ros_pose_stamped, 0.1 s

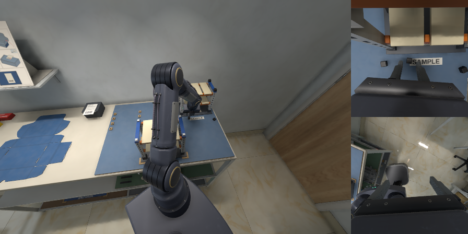R 390 -296 396, 0 0 -100, 0 -100 0, 110. L 468 475 72, 19 25 -95, 81 -59 0, 36. Base. Head 53 49. Camera 20 63 725, 40 53 -75, 80 -61 0
right_pose: {position: {x: 0.3897, y: -0.2962, z: 0.3960}, orientation: {x: -1.000, y: 0.000, z: 0.001, w: 0.000}}
right_gripper: {position: 0.1100}
left_pose: {position: {x: 0.4682, y: 0.4745, z: 0.0720}, orientation: {x: -0.880, y: -0.447, z: -0.141, w: 0.071}}
left_gripper: {position: 0.0357}
base: {forward: 0.0000, left: 0.0000, turn_left: 0.000}
head: {pan: 0.921, tilt: 0.850}

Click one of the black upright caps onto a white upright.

right_pose: {position: {x: 0.3901, y: -0.2962, z: 0.3959}, orientation: {x: -1.000, y: 0.000, z: 0.001, w: 0.001}}
left_pose: {position: {x: 0.4683, y: 0.4754, z: 0.0652}, orientation: {x: -0.880, y: -0.447, z: -0.141, w: 0.071}}
base: {forward: -0.0003, left: 0.0000, turn_left: 0.000}
head: {pan: 0.918, tilt: 0.849}
